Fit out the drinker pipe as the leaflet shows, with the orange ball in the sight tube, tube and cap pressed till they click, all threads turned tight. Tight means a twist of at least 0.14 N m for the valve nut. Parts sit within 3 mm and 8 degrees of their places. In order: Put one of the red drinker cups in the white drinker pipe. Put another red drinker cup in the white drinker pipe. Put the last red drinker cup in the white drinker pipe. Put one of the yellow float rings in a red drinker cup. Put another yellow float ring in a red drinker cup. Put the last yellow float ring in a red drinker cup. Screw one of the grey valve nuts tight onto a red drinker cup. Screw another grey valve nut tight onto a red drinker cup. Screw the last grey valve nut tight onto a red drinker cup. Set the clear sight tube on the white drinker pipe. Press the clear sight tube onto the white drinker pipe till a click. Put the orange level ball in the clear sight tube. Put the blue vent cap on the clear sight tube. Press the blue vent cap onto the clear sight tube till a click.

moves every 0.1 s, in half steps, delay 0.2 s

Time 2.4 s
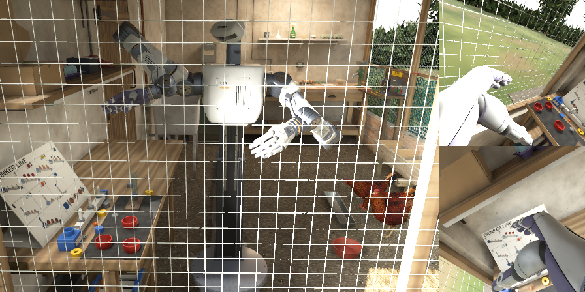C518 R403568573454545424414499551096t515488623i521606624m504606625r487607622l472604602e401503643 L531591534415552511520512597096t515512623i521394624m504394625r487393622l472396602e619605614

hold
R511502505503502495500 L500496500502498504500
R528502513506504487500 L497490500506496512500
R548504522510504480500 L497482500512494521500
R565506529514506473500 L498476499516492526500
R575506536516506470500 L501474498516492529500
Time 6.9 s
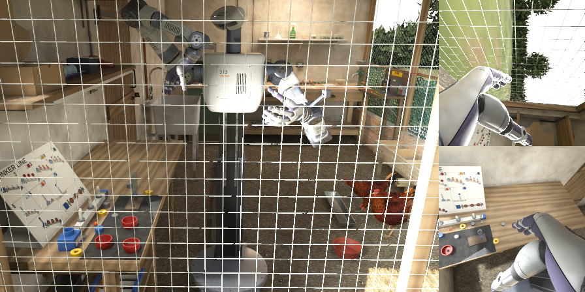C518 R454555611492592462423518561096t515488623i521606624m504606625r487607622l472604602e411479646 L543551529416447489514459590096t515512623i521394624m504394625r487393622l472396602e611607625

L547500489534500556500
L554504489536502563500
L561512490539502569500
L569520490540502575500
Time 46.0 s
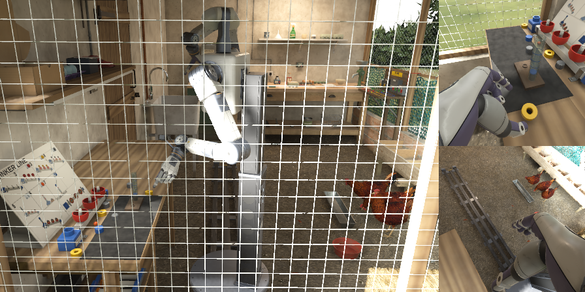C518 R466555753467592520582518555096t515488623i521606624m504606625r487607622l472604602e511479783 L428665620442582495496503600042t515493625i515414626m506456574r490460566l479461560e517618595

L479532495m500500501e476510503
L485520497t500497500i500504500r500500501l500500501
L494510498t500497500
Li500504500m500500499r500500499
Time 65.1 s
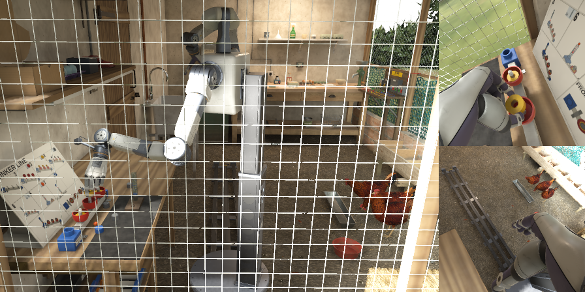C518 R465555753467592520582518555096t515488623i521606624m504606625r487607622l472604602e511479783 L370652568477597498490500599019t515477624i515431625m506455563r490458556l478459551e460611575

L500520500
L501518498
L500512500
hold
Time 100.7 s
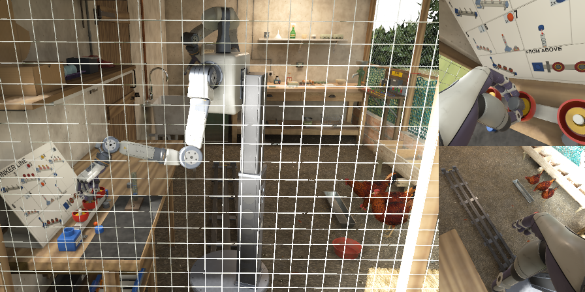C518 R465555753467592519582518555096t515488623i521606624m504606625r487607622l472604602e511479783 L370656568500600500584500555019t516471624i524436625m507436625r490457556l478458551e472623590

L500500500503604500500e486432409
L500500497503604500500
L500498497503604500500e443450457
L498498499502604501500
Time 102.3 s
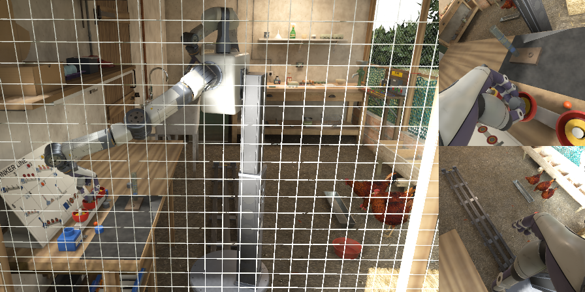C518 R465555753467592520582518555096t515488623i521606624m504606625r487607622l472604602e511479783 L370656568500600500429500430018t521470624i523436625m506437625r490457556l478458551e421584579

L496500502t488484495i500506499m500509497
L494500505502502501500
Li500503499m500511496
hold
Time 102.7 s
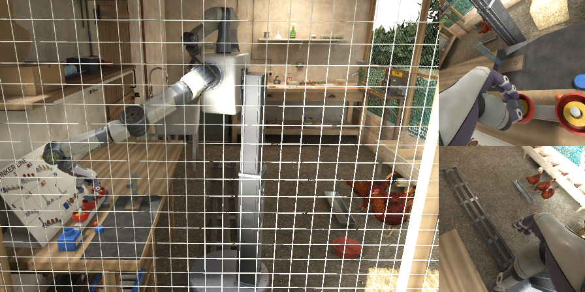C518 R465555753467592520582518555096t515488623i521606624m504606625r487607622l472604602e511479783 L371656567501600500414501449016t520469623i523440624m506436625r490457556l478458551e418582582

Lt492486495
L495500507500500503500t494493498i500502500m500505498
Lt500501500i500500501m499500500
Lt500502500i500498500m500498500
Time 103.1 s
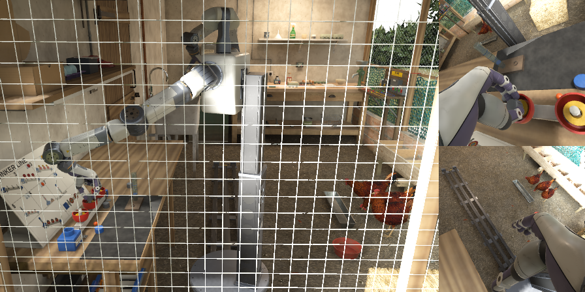C518 R465555753467592520582518555096t515488623i521606624m504606625r487607622l472604602e511479783 L371656567501600500414501450016t520469624i523440624m506435626r490457556l478458551e417582583

Lt499504500i500496500m500496500
Lt497509500i500489500m500491499r500502502l500501502
Lt495510500i500487500m500493499r500501504l500501503
Lt496506500i500491500m500496500r500502507l501503504
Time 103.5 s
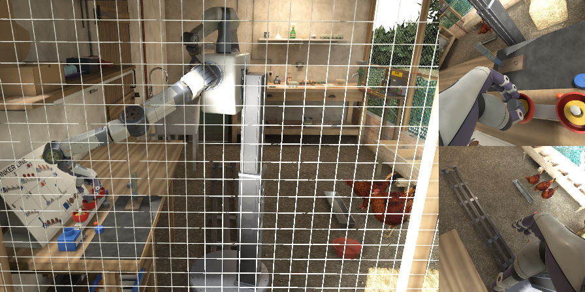C518 R465555753467592520582518555096t515488623i521606624m504606625r487607622l472604602e511479783 L370655568501600500413500450021t521472624i524438624m506433626r490457556l478458551e418582582

Li500497500l501501505
L500500500500472500500t499500500r500500503
L500502500500428500500i500501501r500500502l500500503
L500504500500398500500r500501503
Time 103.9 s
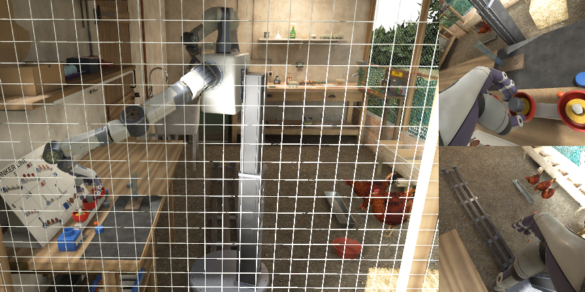C518 R465555753467592519582518555096t515488623i521606624m504606625r487607622l472604602e511479783 L370656568500600500413500450039t516480624i524426625m506426625r490459562l479461556e418582582

L501502498500390500500
L502498497500388500500l501500501
L502496497502388501500
L500496500500388503500
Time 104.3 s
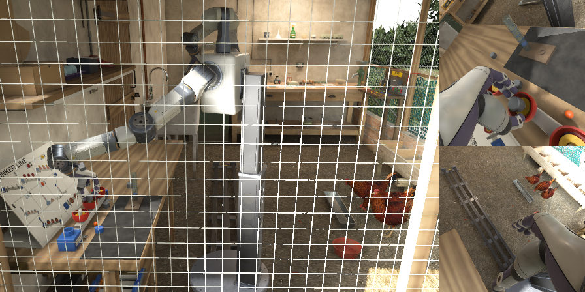C518 R465555753467592519582518555096t515488623i521606624m504606625r487607622l472604602e511479783 L370656568501600500462500408039t516480624i524427626m506426625r490460565l478461559e430588572

L499498502499388502500
L500498500502390501500
L501500498502394501500
L502500501500394503500
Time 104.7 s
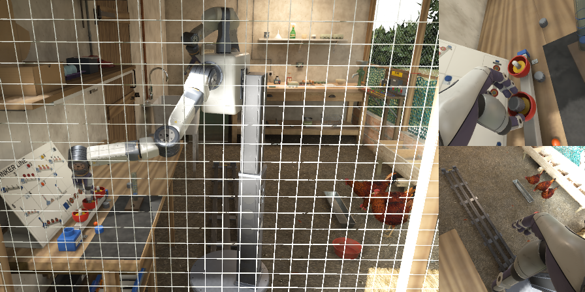C518 R465555753467592519582518555096t515488623i521606624m504606625r487607622l472604602e511479783 L370656568501600499542499409038t516480624i524427626m506426625r490460566l479461559e455598562

L500500503499398502500
L499500502499398502500e550546540
L499500502499396502500
L499500502500394500500
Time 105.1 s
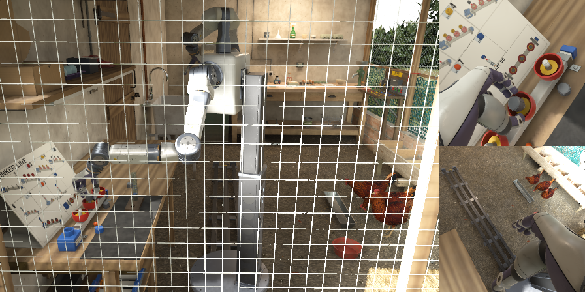C518 R465555753467592520582518555096t515488623i521606624m504606625r487607622l472604602e511479783 L370656568501600500594499465038t516480624i524427626m506426625r490460566l479461559e473605563

L497500500500390500500
L497500500498390499500
L499500502498390499500
L500494503498400499500
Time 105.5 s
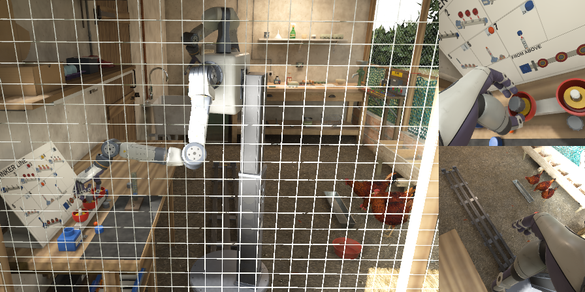C518 R465555753467592520582518555096t515488623i521606624m504606625r487607622l472604602e511479783 L370656568500600501591500541038t516480624i524427626m506426625r490460566l479461559e475618580

L504478508500438500500
L511464515500470503500
L524466529503478507500
L534478546505476511500
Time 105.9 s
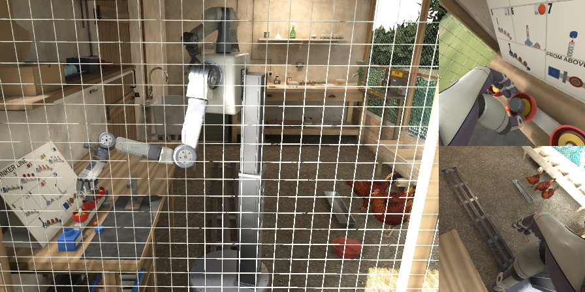C518 R465556753467592520582518555096t515488623i521606624m504606625r487607622l472604602e511479783 L370653569498600501546500589038t516480624i524427626m506426625r490460566l479461559e464624599

L538498554505474513500e537512524
L537514556504472515500e546508501
L536528553504472515500e546506494
L534538546505474513500e542504493
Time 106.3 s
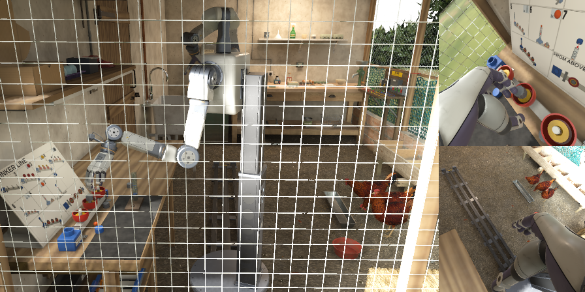C518 R465555753467592520582518555096t515488623i521606624m504606625r487607622l472604602e511479783 L376649577490599503529500596038t516480624i524427626m506426625r490460566l479461559e468626605

L526544536503476512500e534500487
L519542526502478511500e522498486
L510526514e511498491
L502508504
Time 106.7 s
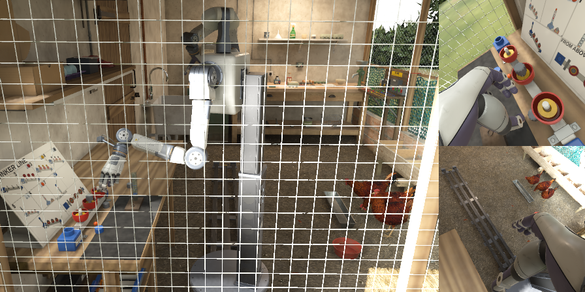C518 R465555753467592520582518555096t515488623i521606624m504606625r487607622l472604602e511479783 L383656587479598502510500600038t516480624i524427626m506426625r490460566l479461559e477627603

L500500500500500500500
hold
L500500500
L496510499
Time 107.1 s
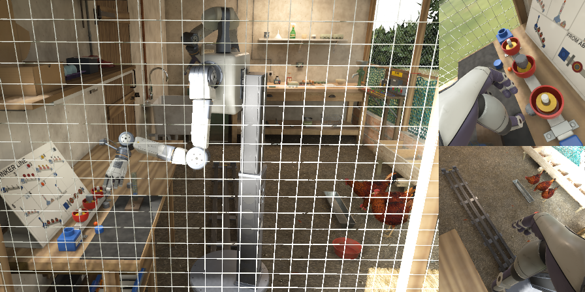C518 R465555753467592519582518555096t515488623i521606624m504606625r487607622l472604602e511479783 L384659589476597501504500600038t516480624i524427626m506426625r490460566l479461559e479627602

L486540500
L477564501
L479564502
L484552501
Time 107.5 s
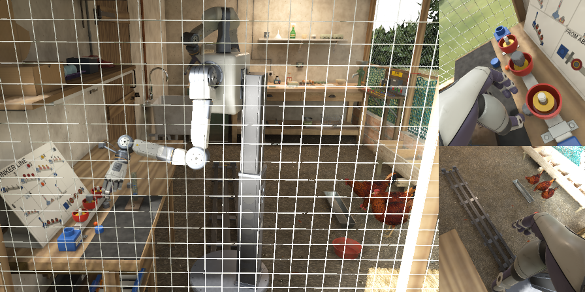C518 R466555753467592520582518555096t515488623i521606624m504606625r487607622l472604602e511479783 L382665589476597501504500600038t516480624i524427626m506426625r490460566l479461559e478627603

L490536500
L496520499
L498508499
L500502500
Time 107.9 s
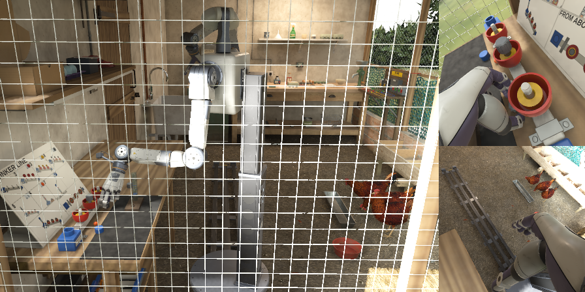C518 R465555753467592520582518555096t515488623i521606624m504606625r487607622l472604602e511479783 L379675589476597501504500600038t516480624i524427626m506426625r490460566l479461559e475627605

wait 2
Lt499496501i500506500m500505500
hold
Lt500495500i500506500m500505500
Lt500494500i500506500m500505500
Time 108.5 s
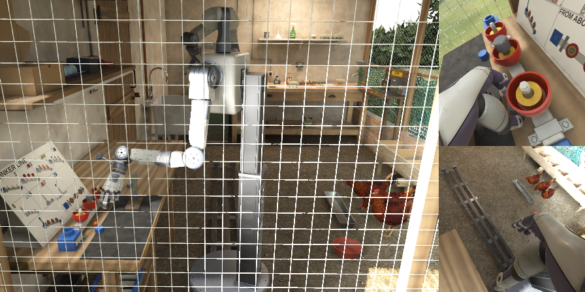C518 R465555753467592520582518555096t515488623i521606624m504606625r487607622l472604602e511479783 L379676589476597501504500600036t515479624i524428626m506427625r490460566l479461559e475627605

Lt500494500i500506500m500505500
Lt500495500i500506500m500505500
Lt500500499i500501500m500506500
Lt500494499i499504499m500502499
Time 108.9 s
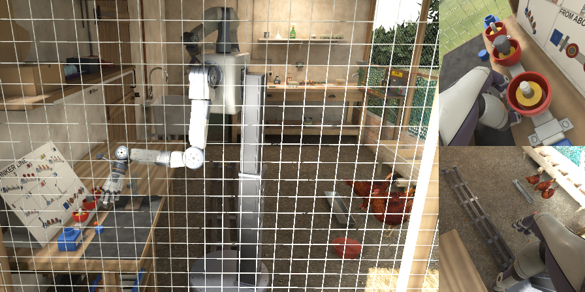C518 R465555753467592520582518555096t515488623i521606624m504606625r487607622l472604602e511479783 L379675589476597501504500600023t515473625i524436626m506435626r490460566l479461559e475627605

Lt501488497i499506498m500503498r500500498l500500499
Lt501484496i499507498m500503498r500500497l500500497
L504496501t501487497i499506498r500500497
L517480500r500500497l501499497e514498488
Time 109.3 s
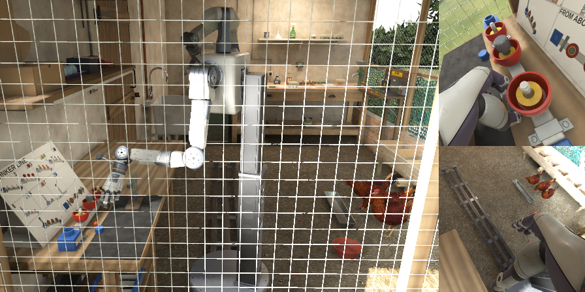C518 R465555753467592520582518555096t515488623i521606624m504606625r487607622l472604602e511479783 L379676589476597501504500600021t515473625i524437626m506436625r490460565l479461559e475627605

L526460494501496498500i499507498m500505498r500500497
L524438473500488500500r500500497l501499498
L515428454500480500500t501487497r500500497l500500498
L500430438500476500500t502485496i498508497m500506497l500500498
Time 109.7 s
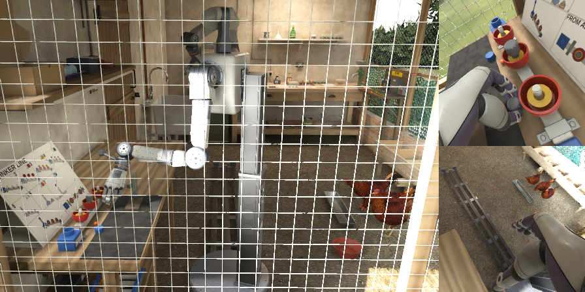C518 R465555753467592519582518555096t515488623i521606624m504606625r487607622l472604602e511479783 L383670588476597501502500600020t515472625i524437626m506436625r490460561l479460555e478627604

L485438428500476500500i498509497m500507497r500499497l500500498
L477444422500476497500l500499498e445486473
L474450420500476497500t502484496e440482470
L469454416500476500500r499499499l500499499e438478470
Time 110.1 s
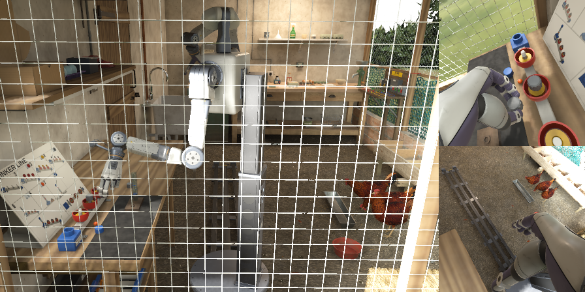C518 R465555753467592519582518555096t515488623i521606624m504606625r487607622l472604602e511479783 L382655574476597497485500599020t515472625i524438626m506436625r490460558l479460552e473626601

L467464415500476500500e437476475
L464474413499476502500e435472474
L465492418500476500500r500498499e440470477
L471520437500478500500
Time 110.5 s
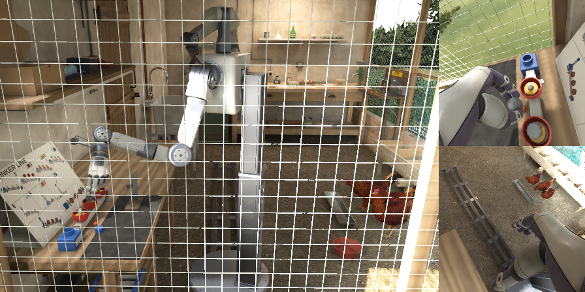C518 R465555753467592520582518555096t515488623i521606624m504606625r487607622l472604602e511479783 L375646555478597493467499594020t515472625i524438626m506436625r490459557l478459551e460622595

L482536460497484500500
L493524483497492500500
L500506497
L502500501500500500500
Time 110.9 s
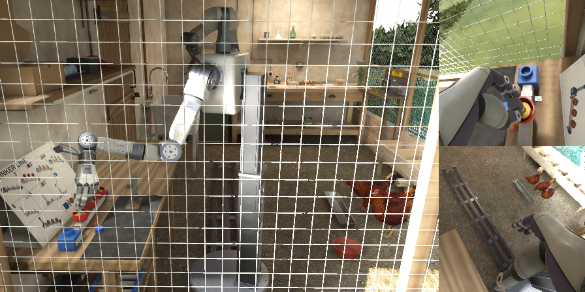C518 R465555753467592520582518555096t515488623i521606624m504606625r487607622l472604602e511479783 L370650543479597489454500589020t515472625i524438626m506436625r490457556l478459551e449616592

hold
L500502500
L499510502
L500516503
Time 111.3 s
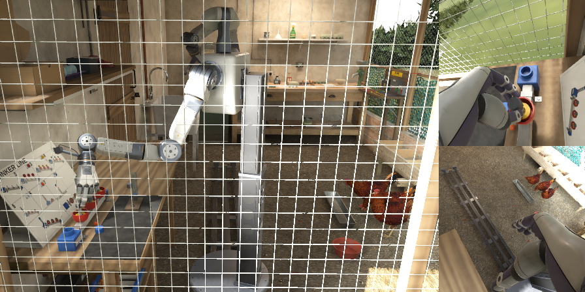C518 R465555753467592519582518555096t515488623i521606624m504606625r487607622l472604602e511479783 L370650543479597489454500589020t515472625i524438626m506436625r490457556l478459551e449616592

L502516501
L502512501
L500510500
L500510500
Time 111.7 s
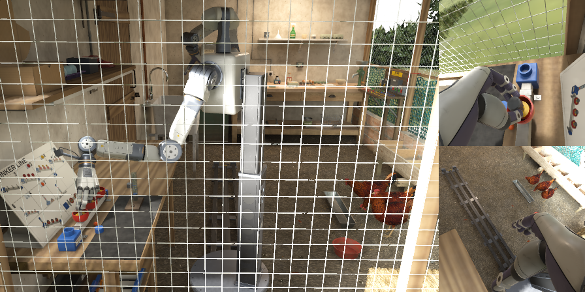C518 R465555753467592520582518555096t515488623i521606624m504606625r487607622l472604602e511479783 L370653543479597489454500589020t515472625i524438626m506436625r490457556l478459551e449617593

L500508500
L500506500
hold
hold
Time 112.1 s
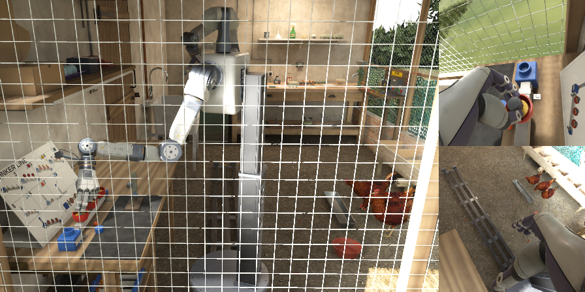C518 R465555753467592520582518555096t515488623i521606624m504606625r487607622l472604602e511479783 L370655543479597489454500589020t516472625i524437626m507436625r490457556l478459551e449617593

L502504501500500500500
Lt500484495m499505498
Lt500490497i499506498m500504499
Lt500498500i500501500m500501500
Lt500502500i500499500m500499500
Lt500503500i500497500m500496500
Lt500506500i500492500m500493500r500501501l500500501
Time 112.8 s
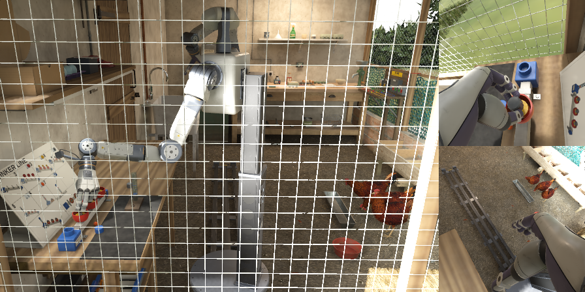C518 R465555753467592519582518555096t515488623i521606624m504606625r487607622l472604602e511479783 L370655543478597489454500589021t516473625i525436626m506436625r490457556l478459551e449617593

Lt500507499i499489499m500491500r500502504l500500503
Li499493499m500495500r500501503l500501503
Lt499502500i499498500r500501506l501502505
L498498499502500497500l500501503
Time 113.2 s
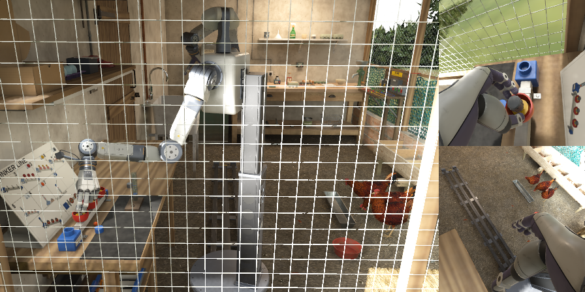C518 R465555753467592520582518555096t515488623i521606624m504606625r487607622l472604602e511479783 L370656544479597489454500589037t516479624i524427625m506428625r490459558l478459553e449617593

L497498498508500486500r500500504l500500503
L492496497512500477500t500499500r500500502l500500502
L492496497514500470500r500500502
L494496498513500475500
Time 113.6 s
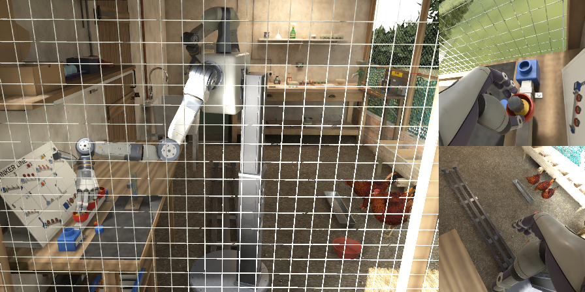C518 R466555753467592519582518555096t515488623i521606624m504606625r487607622l472604602e511479783 L370655543485599493454500589038t515480625i523427626m506427625r490459564l478460557e447616593

L497498500508500486500l501500501
L500498500r500501501
hold
Ll500501501
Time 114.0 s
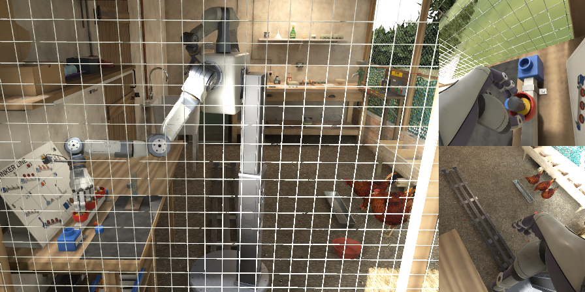C518 R465555753467592520582518555096t515488623i521606624m504606625r487607622l472604602e511479783 L370655543500600500454500589038t515480624i523427626m506427625r490459565l479460559e438610591

Lt500495500i500506500m500504500
hold
Lt500495500i500506500m500504500
Lt500496500i500506500m500504500
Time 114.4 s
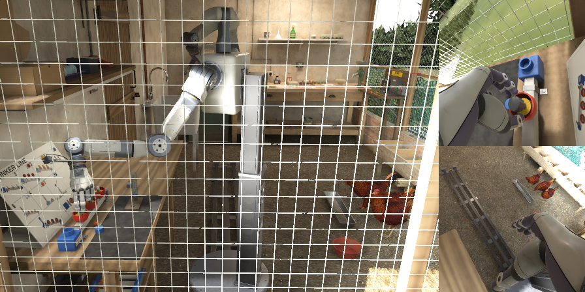C518 R465555753467592520582518555096t515488623i521606624m504606625r487607622l472604602e511479783 L370655543500600500454500589033t515477624i523430626m506429625r490460566l478461560e438610591

Lt500496500i500506500m500504500
Lt500496500i500501500m500504500
Lt499500500m500504500
Lm500505500
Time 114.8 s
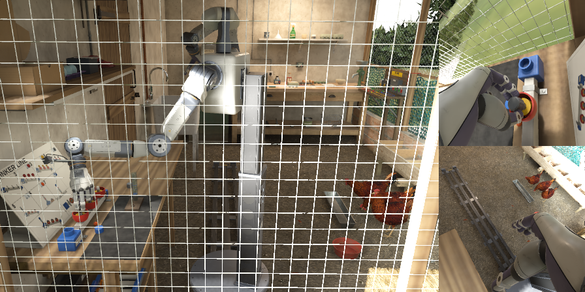C518 R465555753467592520582518555096t515488623i521606624m504606625r487607622l472604602e511479783 L370655543500600500454500589023t515473625i524435626m506435625r490460566l478461560e438610591

Lt500494499i500506499m500501500
Lt501487497i499509498m500503498r500500497l501499498
Lt501486497m500504498
Li499508498m500506498r500500497l501500497
L500500500500506500500r500500497l501500497
L500500500500524500500r500500497
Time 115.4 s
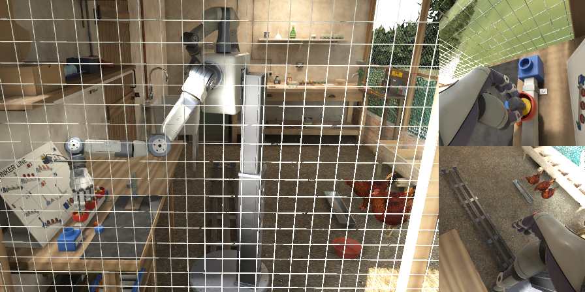C518 R465555753467592520582518555096t515488623i521606624m504606625r487607622l472604602e511479783 L370655543500600500454500589020t515471625i524436626m506436625r490460564l479460558e438610591

L500500500500546500500t502486496r500500497l500500498
L500500500500570500500i498509497r500500497l500500498
L500500500500588500500l500500498e589518451
L500500500502598501500m499506497r500499498l500499498
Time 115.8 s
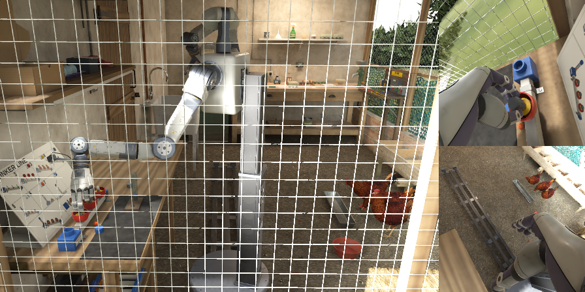C518 R465555753467592519582518555096t515488623i521606624m504606625r487607622l472604602e511479783 L370655543500600500477500597020t515471625i524436626m507436625r490460560l479461555e443612590

L500500500502600501500t501485495m499507497r500499498l500499498
L500500500500598500500t501483495i498511497
L500500500500598500500t501482495m500507497r499499499l500499499e571466428
L500500500502598501500l500499499
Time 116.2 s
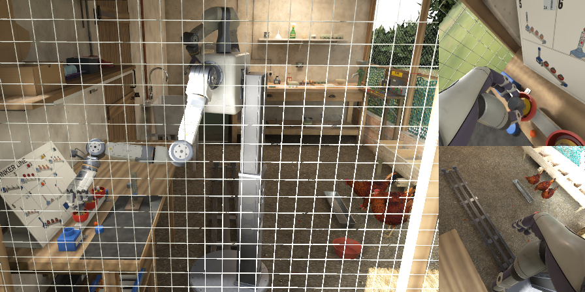C518 R465555753467592519582518555096t515488623i521606624m504606625r487607622l472604602e511479783 L370655543500600500547500588019t516471624i524436626m506436625r490460557l479460552e462614578

L500500500502596501500r500498499
L500500500502592501500m500508497
L499500502502584501500
L499498502502552501500
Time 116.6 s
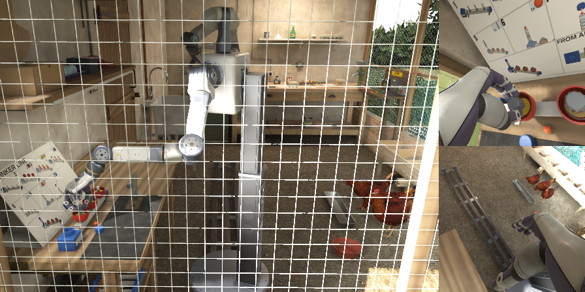C518 R465555753467592519582518555096t515488623i521606624m504606625r487607622l472604602e511479783 L370655543501600500594500535019t515471624i524436626m506436625r490458556l478458551e474605563

hold
hold
hold
L500500500500498500500t501486496i499508498m500505498
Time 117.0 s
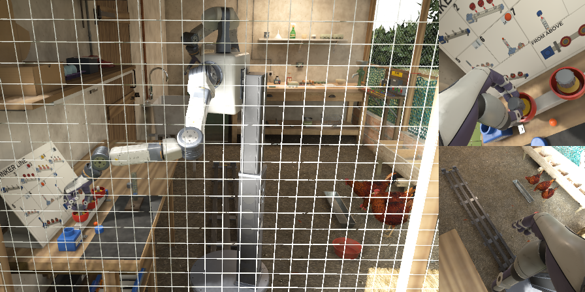C518 R465555753467592520582518555096t515488623i521606624m504606625r487607622l472604602e511479783 L370655543500600500600500504019t515471625i524437626m506437625r490458556l478458551e474596555

L499500502500496500500t500495499i500503499m500502499
L499500502500492500500t500501500i500499500m500499500
L499500502500484500500t500503500i500497500m500497500
L500500500500458500500t501505500i499495500m500495500
L502502501500428500500t501507499i500492499m500492500r500500503l500500503
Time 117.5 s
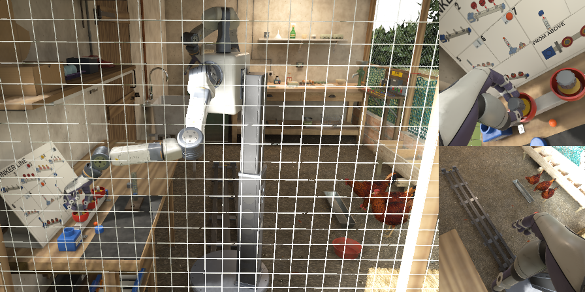C518 R465555753467592520582518555096t515488623i521606624m504606625r487607622l472604602e511479783 L370655543500600500600500507021t515473625i524436626m506436625r490458556l478458551e475597555

L500502500500410500500t500504499m500495500r500501504l500501503
L497500500500404500500i500497500r499500505l501502506
L499500502498400499500r500501505l500501503
L500500500500400497500t500499500r500500503l500500503
